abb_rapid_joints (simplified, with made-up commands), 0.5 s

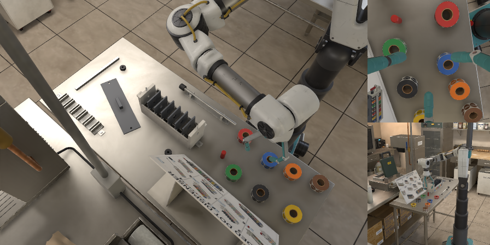R joints 63 38 -76 108 -109 97 123, 400 -87 154, -7 -4 -100, -56 83 0, 76, tips 0 -45 200, 38 22 200, -38 22 200. Torso joints 537. Base. Camera 855 -137 998, -43 -22 -88, -48 87 1
MoveAbsJ [62.6,37.7,-76.1,108.0,-109.1,97.1,122.9], v10, fine, tool0;
g_MoveTo 76.3;
Set_thumb [0.0,-45.1,199.8];
Set_index [38.5,22.2,199.5];
Set_middle [-38.2,21.9,199.7];
Set_torso [537.0];
Set_base [0.0,0.0,0.0];

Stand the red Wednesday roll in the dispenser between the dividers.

MoveAbsJ [63.9,39.1,-84.1,108.9,-108.4,95.6,70.6], v100, fine, tool0;
g_MoveTo 78.1;
Set_thumb [0.0,-45.8,199.8];
Set_index [39.4,22.9,199.5];
Set_middle [-39.2,22.4,199.7];
Set_base [0.0,0.2,0.0];
